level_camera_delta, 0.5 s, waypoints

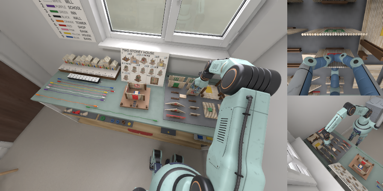R 436 661 479, 0 100 0, 77 0 -64, 0, tips 0 -8 144, 5 1 145, -9 5 146. Base. Camera 1478, 0 84 54, 100 0 0

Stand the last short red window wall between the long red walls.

R480470500499498500519t500518489i476489481m527484478 B501500500
